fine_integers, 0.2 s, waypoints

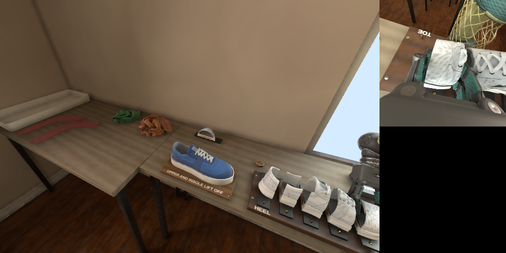R 484 -532 50, -67 24 -70, 34 94 0, 52. Camera 139 9 565, 83 9 -55, 11 -99 0
48423,-53210,4997,-4022,-23196,-1736,5228

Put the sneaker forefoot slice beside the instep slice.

48436,-53178,4536,-4018,-23192,-1745,4249
